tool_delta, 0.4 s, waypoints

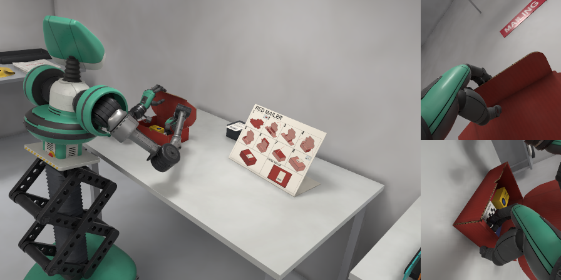R -134 801 1769, 24 92 30, -78 0 62, 36, tips 16 22 124, 25 72 125, 8 73 125, -10 41 60, -22 40 55. L -213 627 1891, 63 12 77, -6 99 -11, 37, tips 15 -23 124, 24 -76 124, 4 -76 125, -10 -42 60, -22 -40 55. Base. Camera 858, 3 42 91, 100 -6 0

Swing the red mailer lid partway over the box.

R500500500500500500505t500497500i499502500m498502500r500498504l501499504 L497516506497498501504t500504500i499501501m502499500r500502504l501501503 B500500500
